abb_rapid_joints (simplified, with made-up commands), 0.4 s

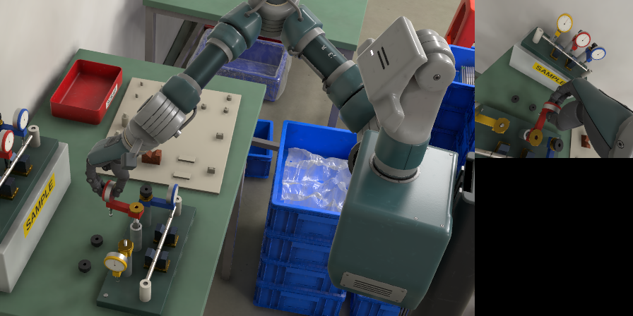R joints 114 30 -119 109 -112 60 -94, 557 -31 173, -6 1 -100, 100 1 -6, 11, tips 15 35 124, 23 61 125, 6 61 124, -10 43 56, -22 41 51. Torso joints 716. Base. Camera 115 884 1183, 16 -73 -67, -95 -29 10
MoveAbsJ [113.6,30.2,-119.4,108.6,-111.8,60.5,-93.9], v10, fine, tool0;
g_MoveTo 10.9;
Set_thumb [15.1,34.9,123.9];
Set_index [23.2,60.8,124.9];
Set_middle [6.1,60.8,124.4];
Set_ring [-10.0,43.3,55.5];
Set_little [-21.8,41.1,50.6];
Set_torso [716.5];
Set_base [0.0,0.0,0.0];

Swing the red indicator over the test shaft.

MoveAbsJ [114.9,23.6,-119.8,106.7,-104.7,79.2,-62.2], v80, fine, tool0;
g_MoveTo 0.0;
Set_thumb [16.1,45.9,120.4];
Set_index [22.4,55.6,123.3];
Set_middle [5.9,56.8,122.7];
Set_ring [-10.1,43.6,55.4];
Set_little [-21.4,41.1,50.6];
Set_base [0.2,0.0,0.0];
